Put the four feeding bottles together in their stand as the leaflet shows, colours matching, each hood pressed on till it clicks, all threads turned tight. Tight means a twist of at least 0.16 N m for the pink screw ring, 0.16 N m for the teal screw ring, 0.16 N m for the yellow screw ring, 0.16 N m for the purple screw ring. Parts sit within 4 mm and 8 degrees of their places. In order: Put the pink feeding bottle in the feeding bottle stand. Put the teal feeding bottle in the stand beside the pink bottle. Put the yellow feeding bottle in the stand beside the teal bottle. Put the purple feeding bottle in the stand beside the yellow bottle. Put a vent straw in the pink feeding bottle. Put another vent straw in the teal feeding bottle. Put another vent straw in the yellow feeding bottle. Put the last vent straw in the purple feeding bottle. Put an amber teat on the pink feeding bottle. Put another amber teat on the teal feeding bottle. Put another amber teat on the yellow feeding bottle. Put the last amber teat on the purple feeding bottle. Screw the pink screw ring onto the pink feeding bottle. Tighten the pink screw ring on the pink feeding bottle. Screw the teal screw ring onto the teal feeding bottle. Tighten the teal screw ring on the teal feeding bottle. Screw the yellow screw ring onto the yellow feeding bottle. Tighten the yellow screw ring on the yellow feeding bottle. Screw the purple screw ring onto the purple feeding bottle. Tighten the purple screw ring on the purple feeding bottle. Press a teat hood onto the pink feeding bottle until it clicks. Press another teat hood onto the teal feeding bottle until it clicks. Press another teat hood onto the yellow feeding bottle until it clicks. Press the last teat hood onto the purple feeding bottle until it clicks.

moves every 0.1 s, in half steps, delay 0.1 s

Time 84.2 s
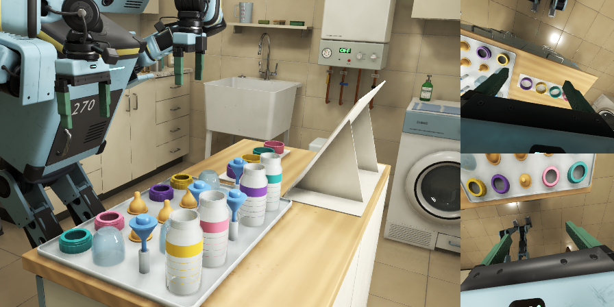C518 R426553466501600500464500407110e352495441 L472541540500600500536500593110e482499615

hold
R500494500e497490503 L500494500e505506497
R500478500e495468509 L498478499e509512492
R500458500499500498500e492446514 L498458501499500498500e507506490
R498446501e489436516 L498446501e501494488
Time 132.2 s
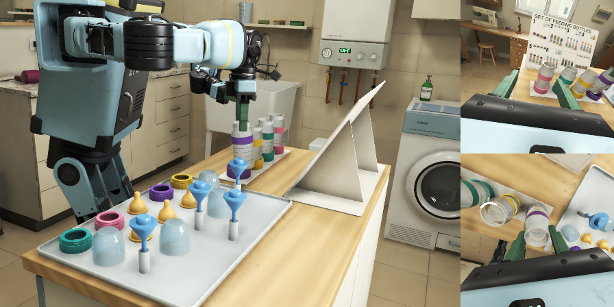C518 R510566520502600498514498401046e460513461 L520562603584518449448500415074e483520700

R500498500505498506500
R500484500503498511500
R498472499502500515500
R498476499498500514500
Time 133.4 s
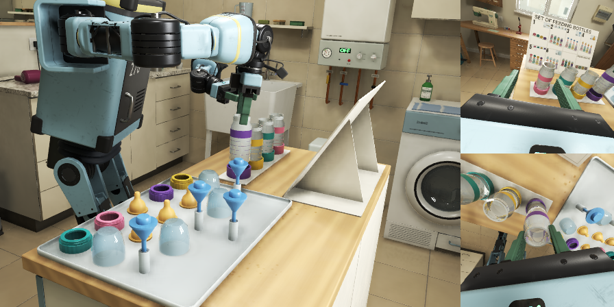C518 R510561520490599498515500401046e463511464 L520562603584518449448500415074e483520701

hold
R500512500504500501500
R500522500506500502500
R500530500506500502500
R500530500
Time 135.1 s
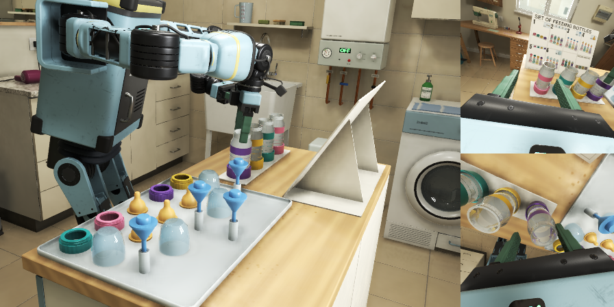C518 R510572520489599501515503401072e463517463 L520562603584518449448500415074e483520701

hold
R500494500
R500480500e501484498
R502464499
R501458496
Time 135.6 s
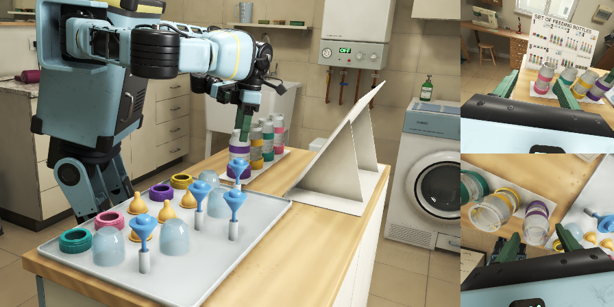C518 R510569520489599501515503401072e463514463 L520562603584518449448500415074e483520701

R499464475501500498470
R497474445499500496500
R498486420500500494500
R498496408500500494500
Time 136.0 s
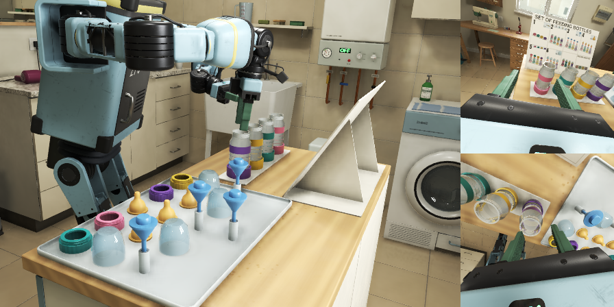C518 R510562512492600501515502401042e456512458 L520562603584518449448500415074e483520701

R498504401500500494500
R496510401498500493500e438498461
R495518409498500493500
R497528424498500493500
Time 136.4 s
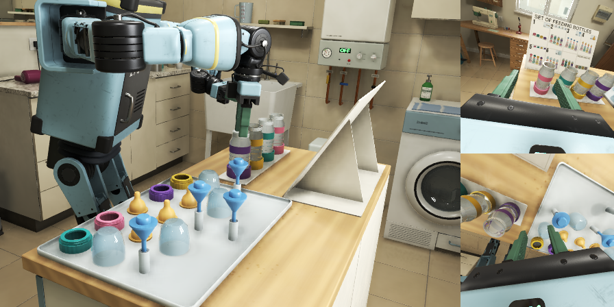C518 R509564491497600501515501401042e444512450 L520562603584518449448500415074e483520701

R499534448
R499530475
R500520492
hold
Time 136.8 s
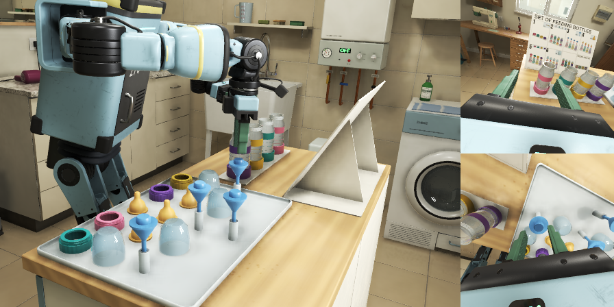C518 R509570481499600500515501401042e440515448 L520562603584518449448500415074e483520701

R500502500501500498500
hold
R500500500500500500500
hold
